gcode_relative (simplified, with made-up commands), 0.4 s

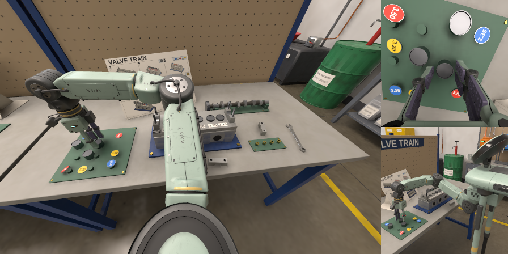R 624 346 45, 0 0 -100, 98 22 0, 44. Base. Head -7 45. Camera 237 -10 461, 70 -9 -70, -12 -99 0

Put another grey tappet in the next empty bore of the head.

G91 G1 X-0.5 Y0.1 Z0.3 A0.0 B0.0 C0.0 S30.8
